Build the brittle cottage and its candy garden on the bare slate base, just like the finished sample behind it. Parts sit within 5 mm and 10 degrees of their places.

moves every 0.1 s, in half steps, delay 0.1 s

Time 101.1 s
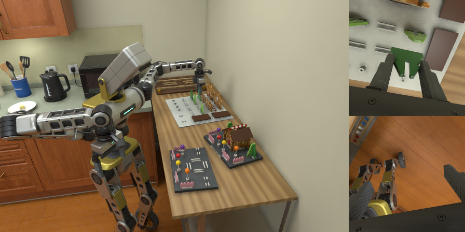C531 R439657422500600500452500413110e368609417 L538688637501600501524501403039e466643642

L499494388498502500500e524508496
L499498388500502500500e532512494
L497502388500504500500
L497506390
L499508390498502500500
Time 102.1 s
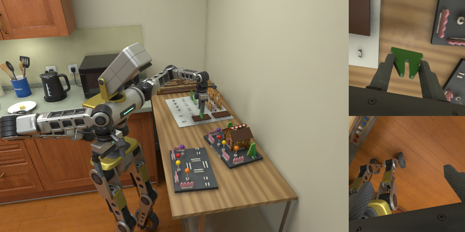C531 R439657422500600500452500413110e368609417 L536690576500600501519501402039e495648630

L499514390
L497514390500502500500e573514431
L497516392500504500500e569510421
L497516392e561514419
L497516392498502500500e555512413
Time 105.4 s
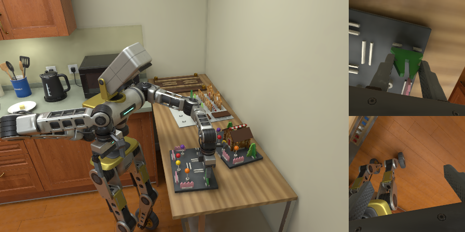C531 R439657422500600500452500413110e368609417 L534712466500600500511500401039e519659537

L500512500
hold
hold
hold
L500500500500500500514
hold
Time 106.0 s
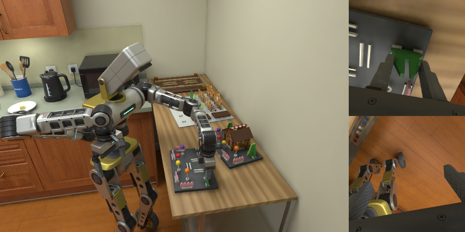C531 R439657422500600500452500413110e368609417 L534713466500600500511500401051e519660537

hold
hold
hold
hold
L500482500
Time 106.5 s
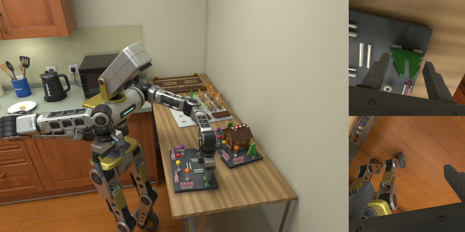C531 R439657422500600500452500413110e368609417 L534713466500600500511500401053e519660537

L500462502
L500444516
L502438534
L505446564500498500500
L505460590
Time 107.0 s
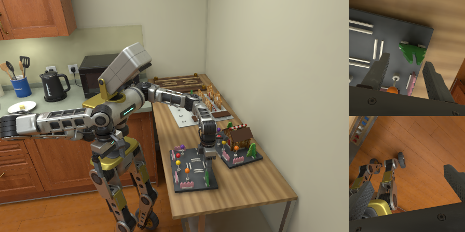C531 R439657422500600500452500413110e368609417 L534700474500600499511499401053e523654545

L507472606500496500500
L507482610
L505490610500498502500
L505494610502496502500
L505496610502496502500
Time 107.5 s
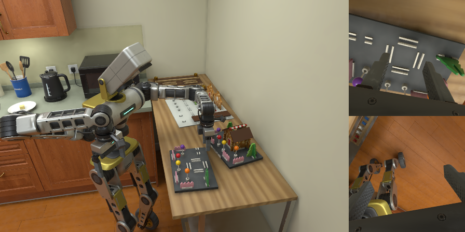C531 R439657422500600500452500413110e368609417 L536695503501600499514499401053e527654574

L507498610
L507500612500498502500
L505500610500496502500
L505500610
L507502610502498500500
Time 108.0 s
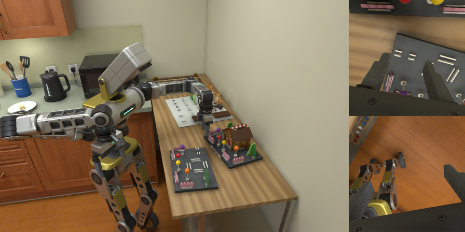C531 R439657422500600500452500413110e368609417 L537694534500600499517499401053e519654603

L507502608502496500500
L505504608
L507504610
L507504610500498500500
L507504610500496500500
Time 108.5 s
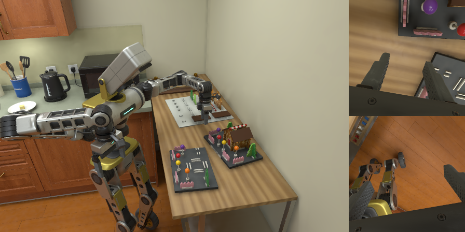C531 R439657422500600500452500413110e368609417 L539695564500600499519499402053e502651625

L507506608500496500500
L507506608502496500500
L505506610
L505508610500498500500
L507510610500496500500e448488523
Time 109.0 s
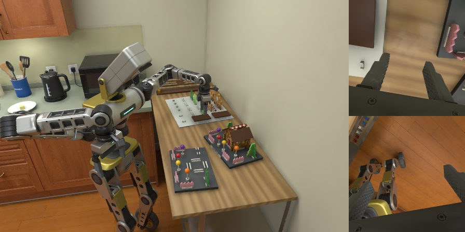C531 R439657422500600500452500413110e368609417 L541697595500600499522499402053e482645637

L507510608e456494517
L507510608500498500500e458494515
L505510610502496500500
L505512608
L507516600502498500500
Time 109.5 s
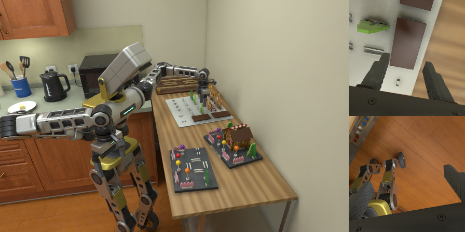C531 R439657422500600500452500413110e368609417 L543700625500600500525500403053e472643641

L507518588500498500500
L505518562
L500518534
L500512514
hold
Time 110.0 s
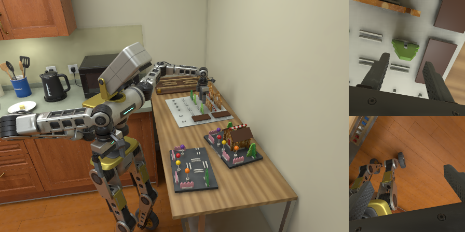C531 R439657422500600500452500413110e368609417 L544704639500600499526499403053e472642641

hold
hold
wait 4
L498516498
L498532498
L498538500
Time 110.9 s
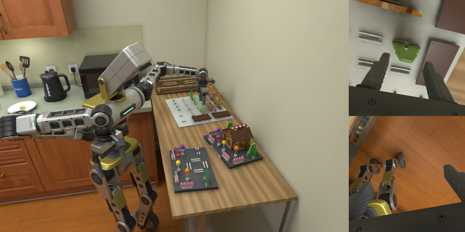C531 R439657422500600500452500413110e368609417 L543708639500600500526500403053e472642641

L498538500
L500532500
L500524500
L500516500
L500508500
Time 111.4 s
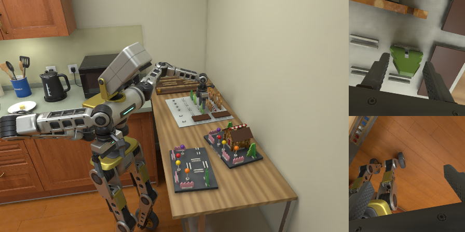C531 R439657422500600500452500413110e368609417 L543716639500600500526500403053e473643640

Le502506500
hold
L500500500502498500497
hold
L500500500500500500497
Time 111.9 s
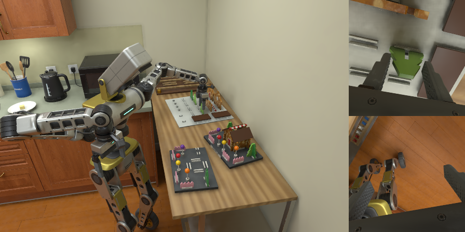C531 R439657422500600500452500412110e368609417 L543716639500600500527500404050e473643640

hold
L500500500500500500497
hold
L500500500500500500497
hold
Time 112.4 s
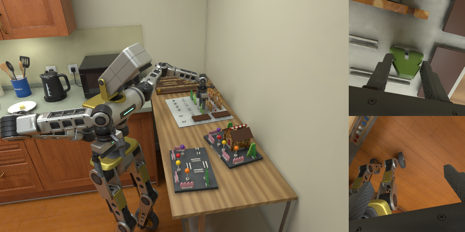C531 R439657422500600500452500413110e368609417 L543716639500600500527500404042e473643640

L500500500500500500497
hold
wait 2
L500484500500500500497
L500470498
L498470484
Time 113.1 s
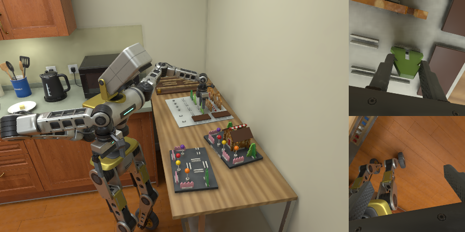C531 R439657422500600500452500413110e368609417 L543713639500600500527500404039e473643641

L498478464500504500500
L497482436500512500500
L495484412500520500500
L495486398500526500500e514512498
L495486392498532500500
